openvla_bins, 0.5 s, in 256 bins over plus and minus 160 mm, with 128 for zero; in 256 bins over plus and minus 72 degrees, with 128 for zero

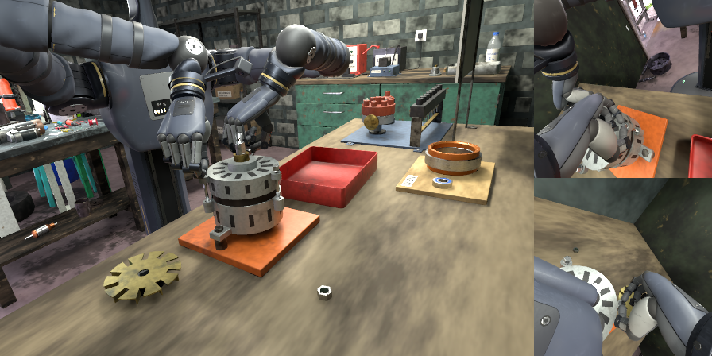R -113 -2 583, 9 93 37, -2 37 -93, 0, tips 18 36 107, 19 58 108, 6 43 74, -10 40 66, -21 39 59. L -36 -46 673, 8 92 38, 97 -16 18, 0, tips 17 -36 107, 18 -58 108, 7 -43 74, -10 -40 66, -21 -39 60. Camera 345, -9 -92 -37

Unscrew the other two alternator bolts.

129 129 126 121 54 98 0 129 133 124 129 120 123 128 128 125 128 128 125 128 128 126 129 128 129 120 54 98 0 130 122 123 130 135 123 128 128 125 128 128 126 128 128 126
